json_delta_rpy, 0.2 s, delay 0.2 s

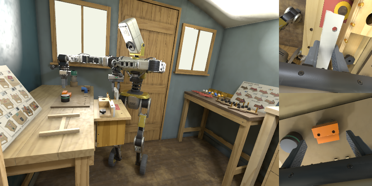R 353 -485 988, 0 0 -100, -86 -52 0, 86. L 286 -84 991, 0 0 -100, 51 -86 0, 27. Base. Camera 1258 298 1251, -95 -18 -25, -21 97 10

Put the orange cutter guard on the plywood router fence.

{"right": {"position": {"x": -0.2, "y": -1.1, "z": -20.5}}, "left": {"position": {"x": -3.5, "y": -22.2, "z": -12.4}, "grip": 0.00}}
